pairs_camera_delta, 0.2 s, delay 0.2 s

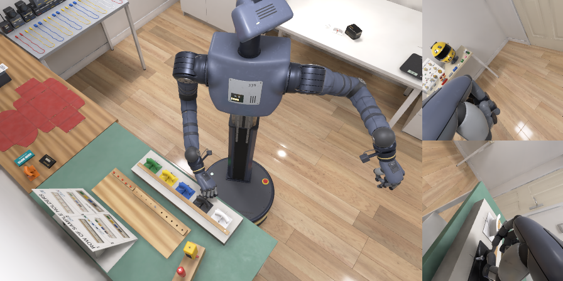R -17 266 1443, -10 84 54, 75 42 -51, 4, tips 18 33 106, 18 61 108, 6 43 74, -10 40 66, -21 39 59. L 660 176 1175, 3 55 83, -53 -70 48, 0, tips 21 -44 80, 18 -47 124, 6 -44 74, -10 -40 66, -22 -38 60. Base. Camera 1444, -3 -55 -84

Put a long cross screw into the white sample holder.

R: position x=-49 y=-5 z=-16 rotation rx=+2.3 ry=-2.3 rz=-3.7 grip=+3 thumb thumb_x=+0 thumb_y=-2 thumb_z=+0 index index_x=+0 index_y=+2 index_z=+0 middle middle_x=+0 middle_y=+0 middle_z=+0 ring ring_x=+0 ring_y=+0 ring_z=+0 little little_x=+0 little_y=+0 little_z=+0 | L: position x=+0 y=+0 z=+0 thumb thumb_x=+1 thumb_y=+0 thumb_z=+0 index index_x=-1 index_y=-2 index_z=+1 middle middle_x=+0 middle_y=+0 middle_z=+0 ring ring_x=+0 ring_y=+1 ring_z=+0 little little_x=+0 little_y=+0 little_z=+0 | base forward=+0 left=+0 turn_left=+0.0
